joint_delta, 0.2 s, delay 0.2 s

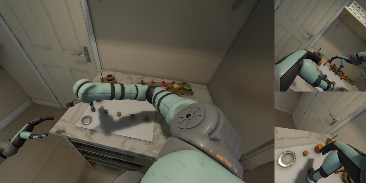R joints 47 43 -41 111 74 -131 127, 498 -204 129, 0 0 -100, 88 -48 0, 72, tips 12 -3 105, 17 82 106, 3 82 105. L joints 41 22 -29 64 143 -67 18, 511 1 148, -50 -87 -3, -87 50 0, 69, tips 13 1 104, 17 -80 105, 3 -80 106. Torso joints 332. Base. Head -48 41. Camera 74 -63 588, 48 -56 -68, -74 -67 4

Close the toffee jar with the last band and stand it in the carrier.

R528399435388388584462499t500500500i500500500m500500500 L499500500502499501500499t500501500i500500500m500500500 B500500500
